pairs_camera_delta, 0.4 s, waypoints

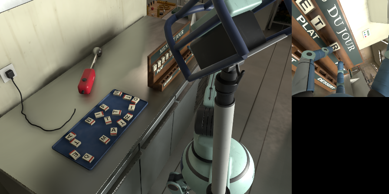R 305 -363 1629, -81 -39 43, 50 -85 17, 101, tips 0 -31 147, 98 57 127, -28 17 147. Base. Camera 971, -1 -75 -66

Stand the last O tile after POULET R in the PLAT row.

position x=+0 y=+0 z=+0 rotation rx=-0.1 ry=+0.5 rz=+0.4 grip=-1 thumb thumb_x=+0 thumb_y=+0 thumb_z=+0 index index_x=+0 index_y=+0 index_z=+0 middle middle_x=+0 middle_y=+0 middle_z=+0 | base forward=-4 left=-10 turn_left=+0.0
